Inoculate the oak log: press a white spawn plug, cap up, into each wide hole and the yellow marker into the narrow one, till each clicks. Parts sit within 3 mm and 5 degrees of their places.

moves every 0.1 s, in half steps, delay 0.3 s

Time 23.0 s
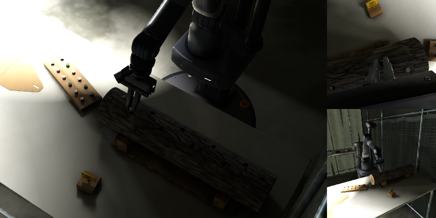C555 R488838484481594471416500554011e542750567

hold
R500502502
R502508502
R502512502
R500512502
R500512502
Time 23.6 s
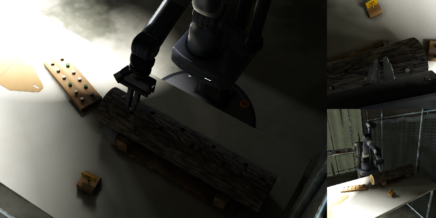C555 R488838484481594471416500554011e542750567

R500512502
R500514500
R500514500
R500510502500500500510
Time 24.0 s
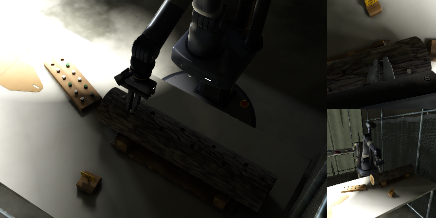C555 R489841484481594471416500554011e541751566

R498502502500500500507
hold
hold
R500496500
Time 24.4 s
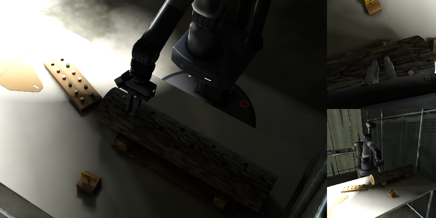C555 R489844484481594471416500554020e541751565

R497492497
R497490497500500500482
R498494498
hold
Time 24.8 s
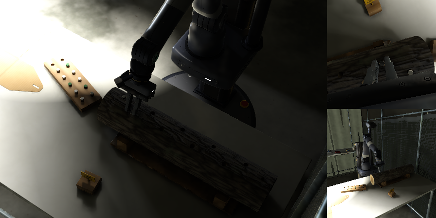C555 R488843484481594471416500554018e541751565

hold
R500504502
R500516502
R500522502
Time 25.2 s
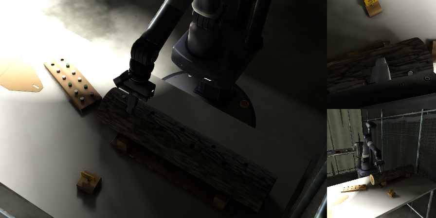C555 R488842483482594472416500554000e540751565

R500524502
R500526502
hold
hold
